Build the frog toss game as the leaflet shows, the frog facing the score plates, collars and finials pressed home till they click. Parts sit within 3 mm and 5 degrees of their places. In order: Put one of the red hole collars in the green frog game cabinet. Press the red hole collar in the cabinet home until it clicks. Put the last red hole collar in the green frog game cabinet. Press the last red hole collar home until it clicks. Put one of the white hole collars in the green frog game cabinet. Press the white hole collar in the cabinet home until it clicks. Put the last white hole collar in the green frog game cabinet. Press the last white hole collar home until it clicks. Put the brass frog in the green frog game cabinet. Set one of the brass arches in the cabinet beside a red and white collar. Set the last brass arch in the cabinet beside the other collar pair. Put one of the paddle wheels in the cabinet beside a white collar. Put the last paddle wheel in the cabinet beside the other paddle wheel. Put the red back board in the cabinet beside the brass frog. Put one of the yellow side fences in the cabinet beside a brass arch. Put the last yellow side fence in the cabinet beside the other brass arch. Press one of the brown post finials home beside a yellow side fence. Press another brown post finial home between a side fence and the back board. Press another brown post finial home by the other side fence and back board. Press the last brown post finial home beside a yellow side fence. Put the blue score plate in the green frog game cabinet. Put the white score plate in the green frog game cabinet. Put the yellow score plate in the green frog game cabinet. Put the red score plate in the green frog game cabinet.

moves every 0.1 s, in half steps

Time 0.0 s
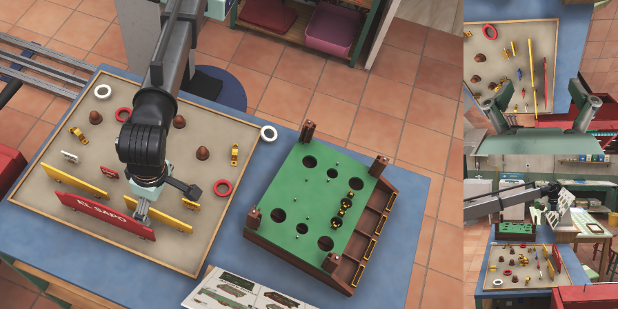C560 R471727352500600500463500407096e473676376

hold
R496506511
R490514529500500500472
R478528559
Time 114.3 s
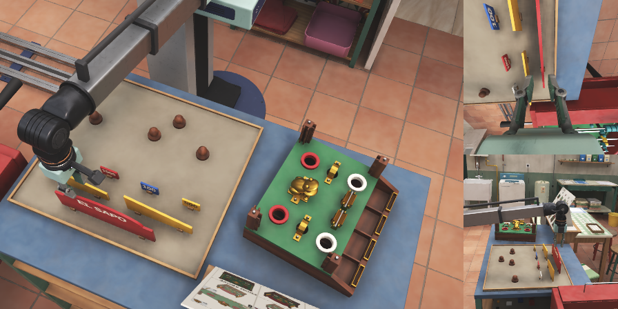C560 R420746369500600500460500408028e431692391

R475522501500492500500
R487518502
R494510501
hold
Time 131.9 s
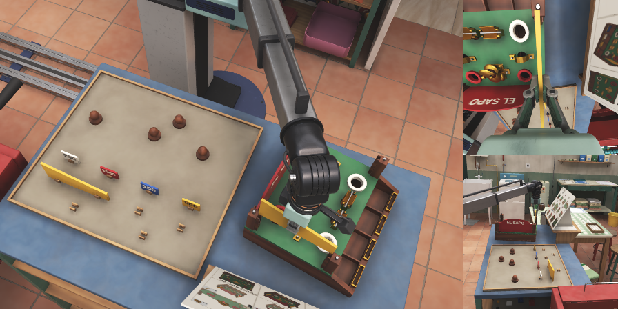C560 R545736343500600500449500414005e542684367

hold
hold
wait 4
R500502500
R500506500
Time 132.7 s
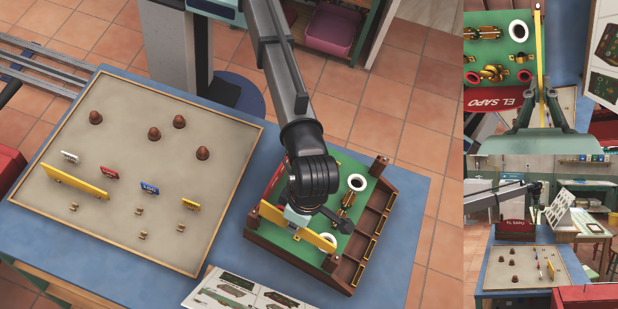C560 R545737343500600500449500414005e542684367

R502512500
R502514500
R500514500
R500512500
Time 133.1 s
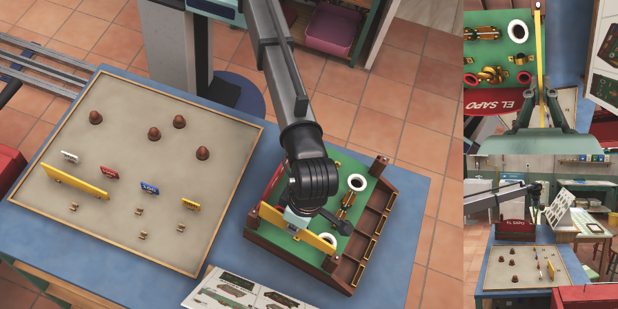C560 R545739343500600500449500414005e542687367

R500512500
R500514500
R500512500
hold
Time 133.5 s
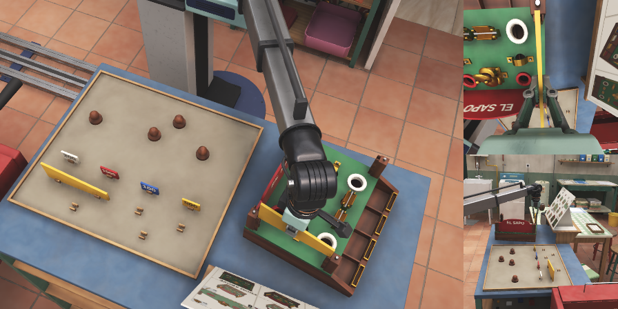C560 R545741343500600500449500414005e542689367

hold
hold
R500510500
R500522500
R500536500
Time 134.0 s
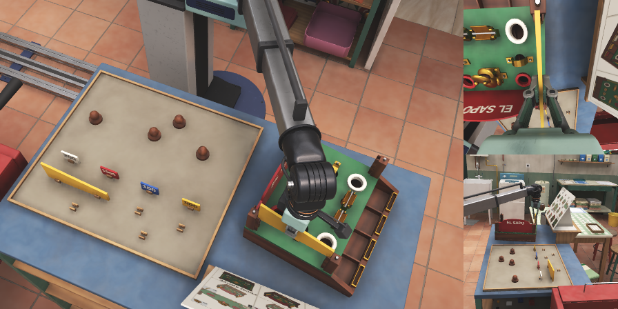C560 R545743343500600500449500414005e542690367

R500546500
R500550500
R500550500
R500544500
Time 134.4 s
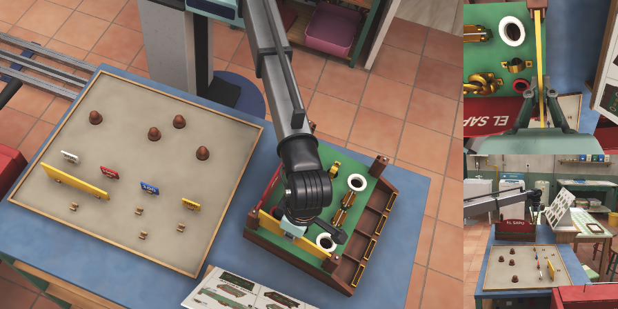C560 R545751343500600500449500414005e542698367

R500538500
R500528500
R500522500
R500516500
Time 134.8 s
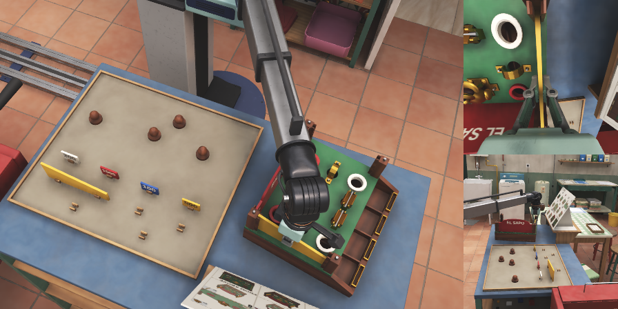C560 R545757343500600500449500414005e542703368

R500512500
hold
hold
R500504500500500500514
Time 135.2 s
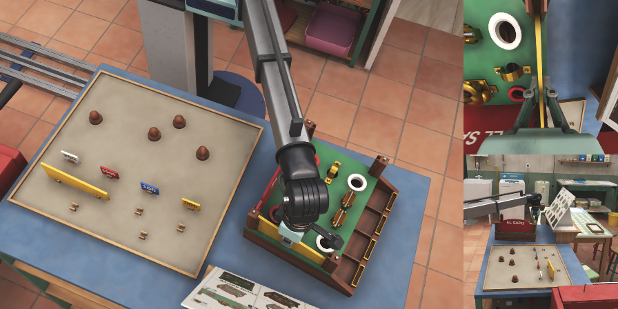C560 R545758343500600500449500414005e542704367

hold
hold
hold
R500496500
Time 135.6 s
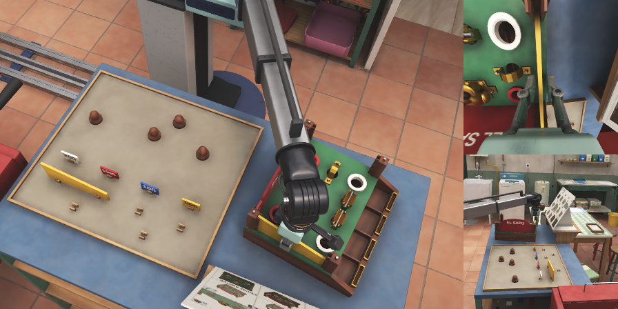C560 R545759343500600500449500414020e543705368

R500476500
R498452500
R493414503
R480390506500500500508
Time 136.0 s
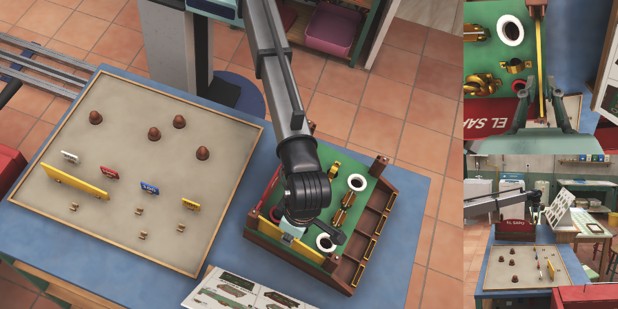C560 R545749343500600500449500414020e542698368

R443392519
R404416534500498498500
R371452546500496498500
R355478551500494500500
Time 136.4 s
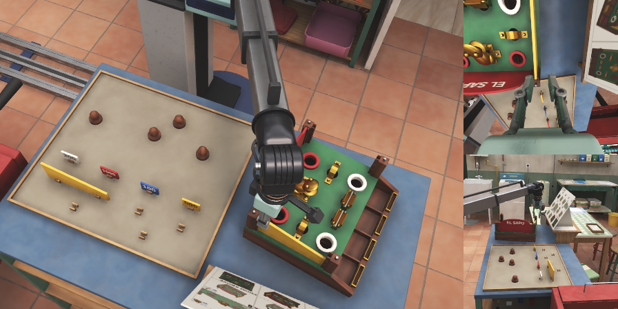C560 R527735349500600500451500413028e529684372

R351498550
R351508550500496500500
R351516552502496500500
R351520552502496500500
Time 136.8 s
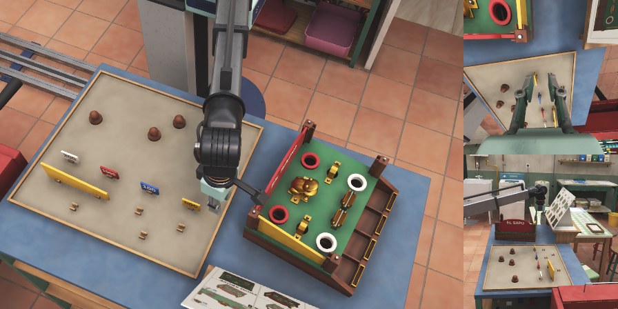C560 R501737357501600500453500412028e505685381

R351524550500496502500
R351528550500496502500
R353530550500494502500
R353532550
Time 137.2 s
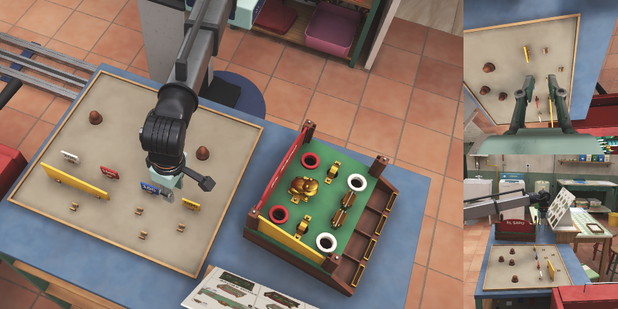C560 R475742366500600500456500410028e482689389

R353532550500496500500
R353532550500496500500
R353532550500496500500
R353532550502496502500
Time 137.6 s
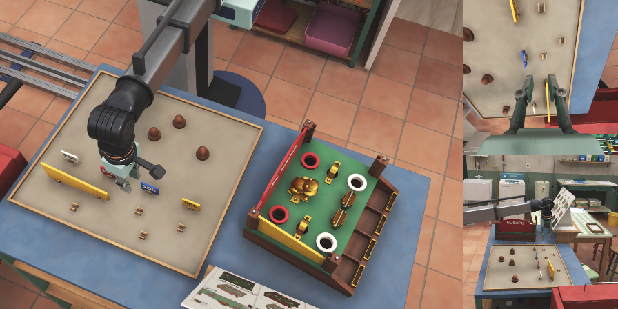C560 R448747375501600500458500409028e459694397

R353534550502496502500
R353534550500496502500
R358532549500496500500
R364528546500496500500
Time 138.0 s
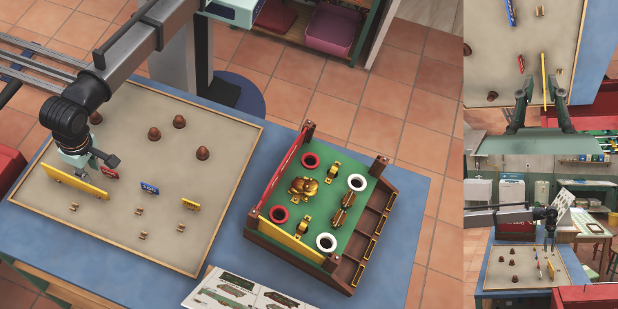C560 R423753383500600500460500408028e436699405

R386526539
R408520531500496502500
R436514522
R454508517
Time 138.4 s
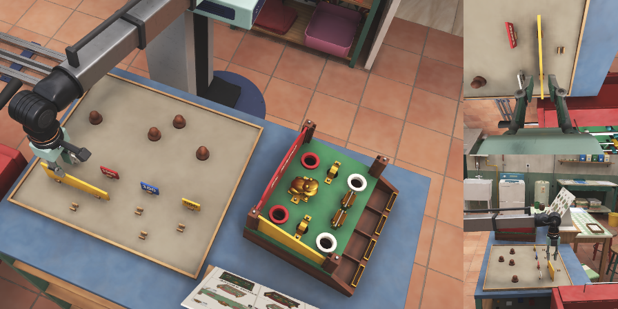C560 R407757388500600500462500407028e421702409

R469506510
R478504508
hold
R496502501
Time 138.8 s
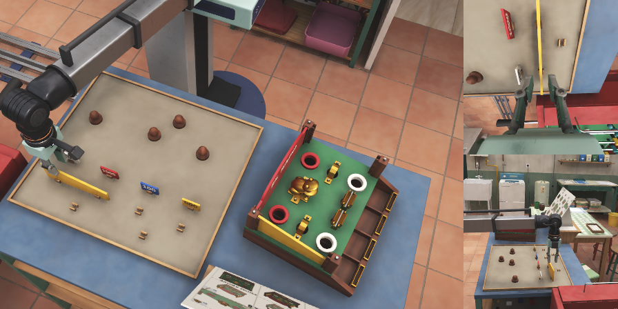C560 R403757390500600500462500407028e417703411

hold
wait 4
R513512494
R524524491
R531540488
